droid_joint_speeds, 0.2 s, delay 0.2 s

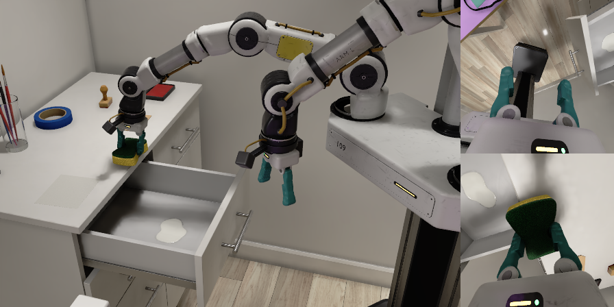R joints 39 68 5 52 -8 51 -78, 529 -526 881, 11 -11 -99, 71 -69 15, 38. L joints -29 19 0 109 0 52 29, 403 -9 1020, 0 0 -100, 0 -100 0, 72. Torso joints 684. Camera 854 657 1574, -40 -76 -51, -88 47 -1

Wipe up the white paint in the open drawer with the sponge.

[-0.32, -0.47, -0.05, 0.92, -0.04, -0.43, 0.40, 0.50, 0.00, 0.00, 0.00, -0.01, 0.00, 0.00, 0.00, 0.00, 0.000]
